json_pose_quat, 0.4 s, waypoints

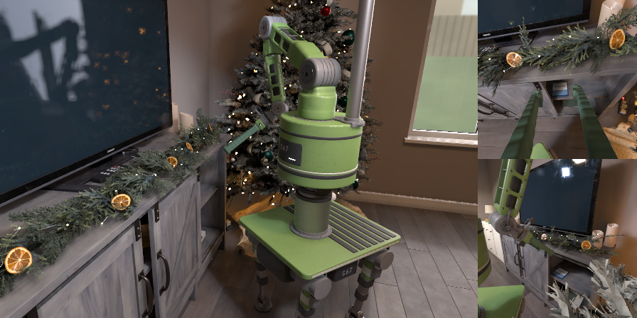R 245 -419 363, 61 -46 -64, -63 -78 -5, 86. Camera 1037 1026 838, -48 -82 -31, -87 50 2
{"arm": {"position": [0.245, -0.419, 0.363], "rotation": [0.119, 0.851, -0.312, 0.404], "gripper": 0.086}}

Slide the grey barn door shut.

{"arm": {"position": [0.327, -0.339, 0.271], "rotation": [0.089, 0.875, -0.307, 0.364], "gripper": 0.060}}
